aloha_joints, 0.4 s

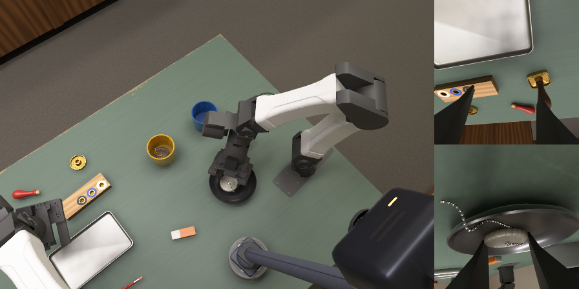R joints 38 -17 146 41 52 -73, 176 -118 19, -26 58 -77, -91 -42 0, 48. L joints -2 -6 113 53 82 -31, 351 310 109, 34 -12 -93, 49 87 6, 75. Camera -41 150 1008, 29 -29 -91, -72 -70 0
[-0.039, -0.108, 1.977, 0.927, 1.433, -0.538, 1.00, 0.663, -0.295, 2.540, 0.707, 0.904, -1.276, 0.64]

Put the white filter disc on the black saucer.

[-0.039, -0.108, 1.977, 0.927, 1.433, -0.538, 1.00, 0.663, -0.294, 2.542, 0.704, 0.894, -1.278, 0.79]
